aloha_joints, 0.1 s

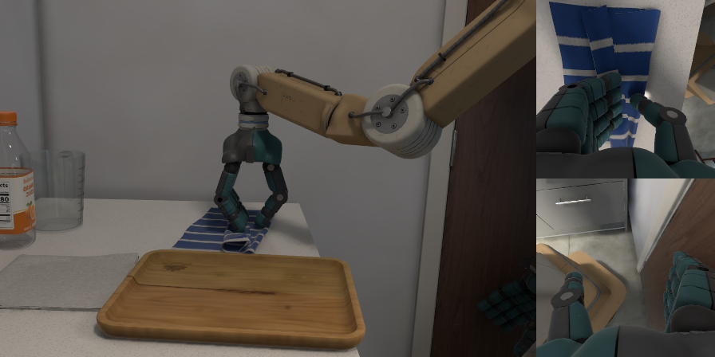R joints -24 8 65 80 -34 -15, 230 -227 621, 51 41 -75, 61 -80 -3, 156, tips 0 -96 181, 43 93 184, 14 93 184, -14 93 184, -43 93 184. L joints 35 20 68 20 -103 43, 589 331 938, 0 0 -100, -77 -64 0, 14, tips 0 22 181, 43 -18 183, 14 -18 183, -14 -18 183, -43 -18 183. Torso joints 671. Camera -154 1108 1245, 65 -73 -21, -74 -67 3
[0.609, 0.347, 1.191, 0.347, -1.791, 0.750, 0.09, 0.000, 0.022, 0.181, 0.043, -0.018, 0.183, 0.014, -0.018, 0.183, -0.014, -0.018, 0.183, -0.043, -0.018, 0.183, -0.415, 0.136, 1.137, 1.398, -0.599, -0.264, 1.00, 0.000, -0.096, 0.181, 0.043, 0.093, 0.184, 0.014, 0.093, 0.184, -0.014, 0.093, 0.184, -0.043, 0.093, 0.184, 0.671]

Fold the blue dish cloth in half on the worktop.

[0.612, 0.347, 1.175, 0.344, -1.777, 0.745, 0.15, 0.000, 0.027, 0.181, 0.043, -0.023, 0.183, 0.014, -0.023, 0.183, -0.014, -0.023, 0.183, -0.043, -0.023, 0.183, -0.414, 0.136, 1.137, 1.397, -0.599, -0.262, 1.00, 0.000, -0.096, 0.181, 0.043, 0.093, 0.184, 0.014, 0.093, 0.184, -0.014, 0.093, 0.184, -0.043, 0.093, 0.184, 0.671]
